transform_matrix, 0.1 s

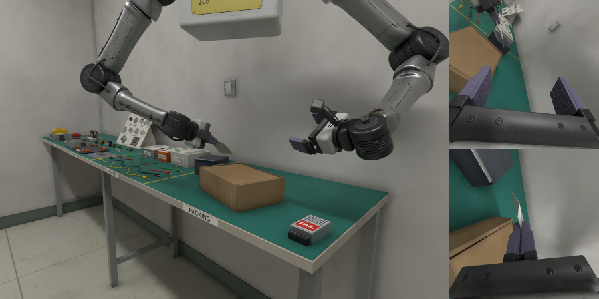R -45 -90 172, -83 41 -38, -34 17 92, 0. L 129 240 232, -71 -70 0, -55 55 63, 94. Base. Camera 838 205 292, -95 -26 -16, -27 96 0
right matrix: -0.443 -0.342 -0.828 -0.045 -0.896 0.175 0.407 -0.090 0.005 0.923 -0.384 0.172; gripper: 0.000
left matrix: 0.442 -0.546 -0.711 0.129 -0.450 0.551 -0.703 0.240 0.776 0.631 -0.002 0.232; gripper: 0.094
base: 0.000 0.000 0.000

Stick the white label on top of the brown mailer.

right matrix: -0.551 -0.326 -0.769 -0.006 -0.835 0.215 0.507 -0.055 0.000 0.921 -0.390 0.177
